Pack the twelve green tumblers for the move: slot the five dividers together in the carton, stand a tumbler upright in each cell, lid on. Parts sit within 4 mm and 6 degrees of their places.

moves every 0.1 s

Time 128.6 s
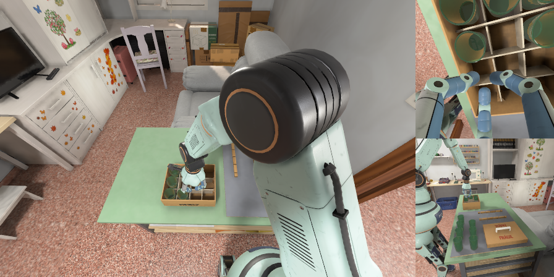C550 R487661314493600494568509573018t500483647i514508646m486508646e520527282

R549497496502492499500
R551499496501492499500
R551500496501492498500
R551500496501492498500
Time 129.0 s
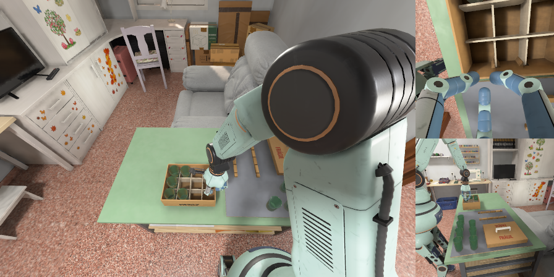C550 R507661313494600495559507580018t500483647i514508646m485508646e531522281

R551500496501492498500
R551500497502492499500
R551500496502492499500
R552500496501492498500
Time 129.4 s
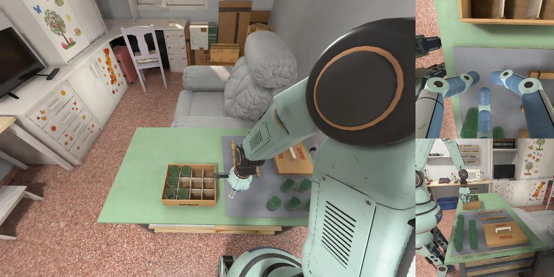C550 R532661311496600497548505588018t500483647i514508646m485508646e543519280

R551500496501492498500
R552500497501492498500
R552501496501492498500
R551501496502490498500
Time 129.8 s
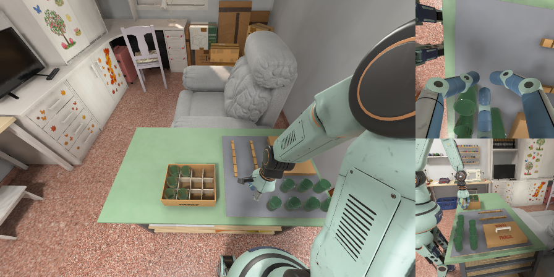C550 R555661309498600498536502593018t500483647i514508646m485508646e554517279

R549501497502488498500
R546503497501491498500
R540504498501496498500
R528506499
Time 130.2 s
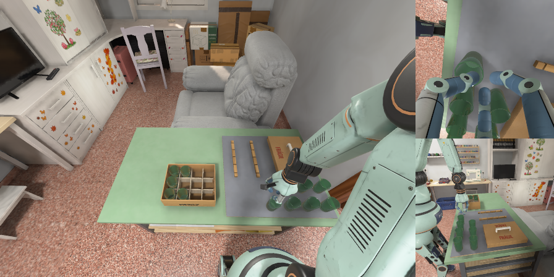C550 R573662308499600500526500597018t500483647i514508646m485508646e564518279

R515506499
R507504500
hold
hold
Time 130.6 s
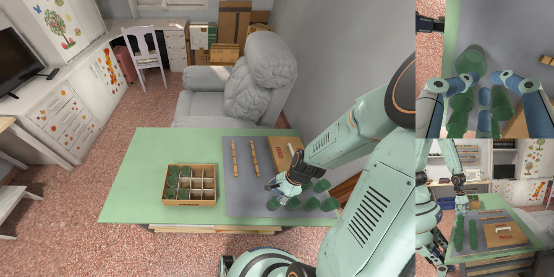C550 R576664307500600500526500597018t500483647i514508646m485508646e567519280

hold
R499503500
R499508500
R499513500
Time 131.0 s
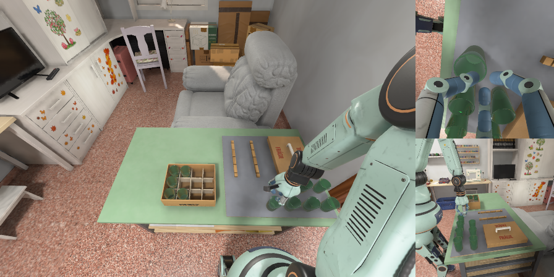C550 R576666307500600500526500597018t500483647i514508646m485508646e567520282

R500516500t500505500i496498500m504498500
R500514499
R499509499t500505500i496498500m504498500
R499504499t500505500i496497500m504498500
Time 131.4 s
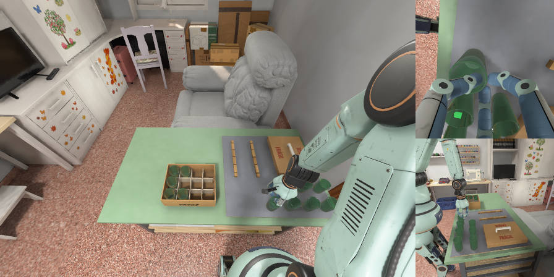C550 R576671307500600500526500597008t500488647i511506647m489506647e568524287

Rt500505500i496497500m504498500
Rt500505500i496497500m504497500
Rt500500499i499500500m503498500
Rt500510494i487493492m512493492
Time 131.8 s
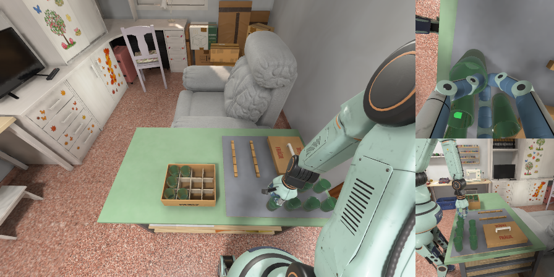C550 R576671307500600500526500597003t500490647i508505647m492505647e568524287

Rt500520487i476486481m523487481
R500499500t500527482i471482473m529483473
R500494500i475482476m525483476
R500486500t500525483i476481477m523482478
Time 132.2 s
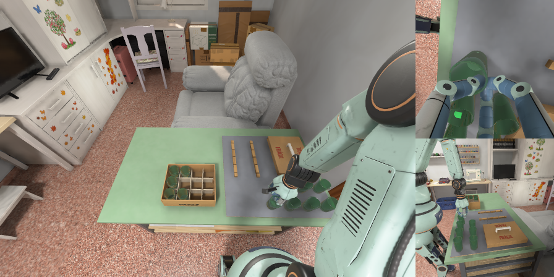C550 R576670307500600500526500597000t500493646i503505645m497505644e568524286

R500472500
R498460500
R492457500
R482459502i477480477m522481479
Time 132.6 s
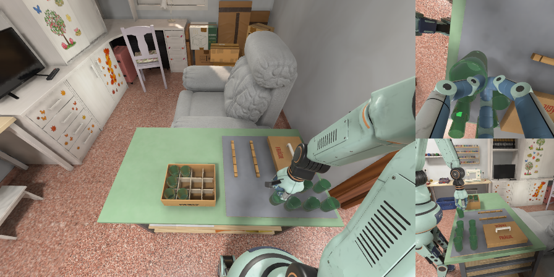C550 R573653307500600500526499596000t500493646i503505645m497505644e563514271

R467472505499500501500
R454487506498500501500
R448496506497500501500
R446500506
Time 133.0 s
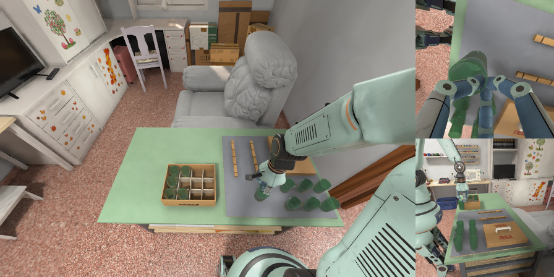C550 R554647309500600498526502596000t500492646i503505645m497505644e555511264

R445501506498500501500i478479477m521481479
R446501506
R445501507498500502500
R445501507
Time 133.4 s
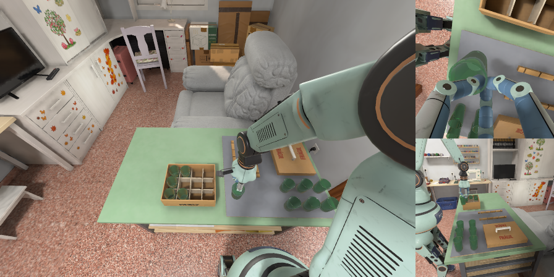C550 R530647312500600496526504596000t500492646i503505645m497504644e546512268

R446501506498500502500
R445501506i479479477m520481480
R445501506498500502500
R446502506498500502500
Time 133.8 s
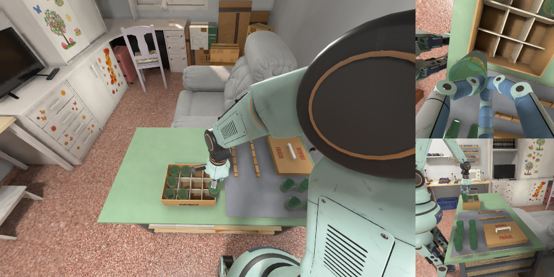C550 R506647315499600493526507596000t500492646i503504645m497504644e536516273

R450504506498500501500
R456505505t500525482i479478478m519480481
R469506504
R482507502
